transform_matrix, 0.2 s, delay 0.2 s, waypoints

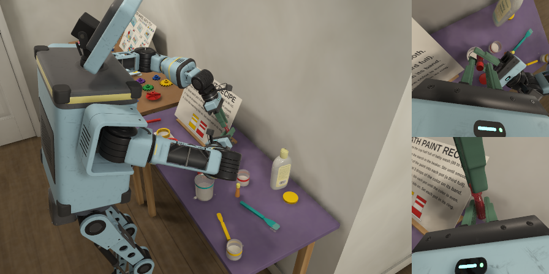R 557 -20 186, 86 51 5, 42 -75 51, 19. L 532 -8 231, 28 -40 -87, -68 -73 12, 26. Base. Camera -166 -1076 1127, 39 69 -61, 87 -49 0
right matrix: -0.298 0.421 0.857 0.557 0.415 -0.751 0.513 -0.020 0.859 0.509 0.049 0.186; gripper: 0.019
left matrix: 0.680 -0.676 0.284 0.532 -0.555 -0.728 -0.403 -0.008 0.479 0.117 -0.870 0.231; gripper: 0.026
base: 0.000 0.000 0.000

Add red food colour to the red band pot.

right matrix: -0.297 0.421 0.857 0.557 0.416 -0.751 0.513 -0.020 0.860 0.508 0.048 0.186; gripper: 0.010
left matrix: 0.927 -0.247 0.282 0.531 -0.119 -0.908 -0.403 -0.007 0.355 0.340 -0.871 0.233
